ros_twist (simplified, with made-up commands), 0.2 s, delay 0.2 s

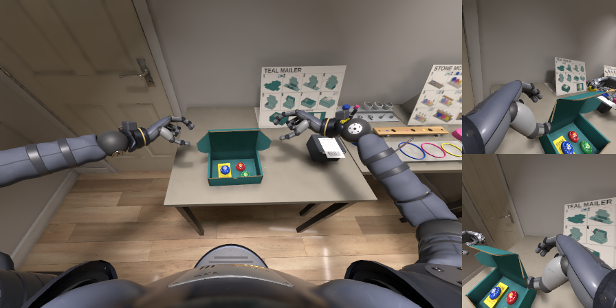R 549 -184 200, -3 81 -59, 96 19 22, 54, tips 15 12 125, 24 81 125, 6 81 125, -10 40 66, -22 39 59. L 522 156 200, 7 -81 -58, -97 7 -22, 54, tips 15 -12 125, 23 -81 125, 7 -81 125, -10 -40 66, -22 -39 59. Base. Head 0 53. Camera 124 0 605, 61 0 -80, 0 -100 0

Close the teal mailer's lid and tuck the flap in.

right_twist: {linear: {x: 0.033, y: 0.031, z: 0.010}, angular: {x: -0.18, y: -0.07, z: 0.43}}
right_gripper: {position: 0.054}
right_thumb: {thumb_x: 0.000, thumb_y: 0.000, thumb_z: 0.000}
right_index: {index_x: 0.000, index_y: 0.000, index_z: 0.000}
right_middle: {middle_x: 0.000, middle_y: 0.000, middle_z: 0.000}
right_ring: {ring_x: 0.000, ring_y: 0.000, ring_z: 0.000}
right_little: {little_x: 0.000, little_y: 0.000, little_z: 0.000}
left_twist: {linear: {x: 0.043, y: -0.019, z: 0.011}, angular: {x: 0.20, y: -0.05, z: -0.37}}
left_gripper: {position: 0.054}
left_thumb: {thumb_x: 0.000, thumb_y: 0.000, thumb_z: 0.000}
left_index: {index_x: 0.000, index_y: 0.000, index_z: 0.000}
left_middle: {middle_x: 0.000, middle_y: 0.000, middle_z: 0.000}
left_ring: {ring_x: 0.000, ring_y: 0.000, ring_z: 0.000}
left_little: {little_x: 0.000, little_y: 0.000, little_z: 0.000}
cmd_vel: {linear: {x: 0.000, y: 0.000}, angular: {z: 0.00}}
head: {pan: 0.00, tilt: 0.00}
